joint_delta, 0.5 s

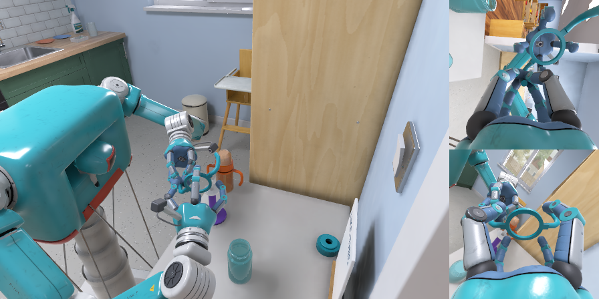R joints 42 24 1 89 -58 84 -138, 468 -129 242, -18 97 13, 98 20 -8, 78, tips 0 -46 123, 46 0 123, 0 46 123, -46 0 123. L joints 54 25 -41 121 -132 47 64, 418 -89 213, 32 -93 -19, 73 12 67, 4, tips 0 4 120, 8 0 122, 0 -13 122, -8 0 122. Torso joints 398. Base. Camera 630 -585 657, -17 81 -56, 98 19 -3

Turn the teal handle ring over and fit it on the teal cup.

R504505498500497501505483t500509500i491500500m500491500r509500500 L500500500500500500500496t499486489i482499489m497524483r519499488 B500500500
